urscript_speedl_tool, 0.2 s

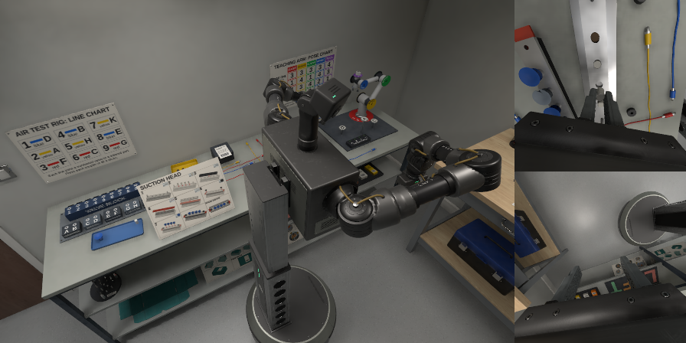R 573 992 841, 0 100 0, -95 0 -31, 71. L 238 1149 1440, 0 100 0, -2 0 -100, 15. Base. Camera 1248, -5 69 72, 100 7 0

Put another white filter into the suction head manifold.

speedl(in_tool([0.000, 0.000, 0.000, 0.00, 0.00, 0.00]), a=5) # right
rq_move(90) # right
speedl(in_tool([-0.012, 0.000, 0.063, -0.01, 0.00, 0.04]), a=5) # left
rq_move(226) # left
set_base([0.000, 0.000, 0.00])
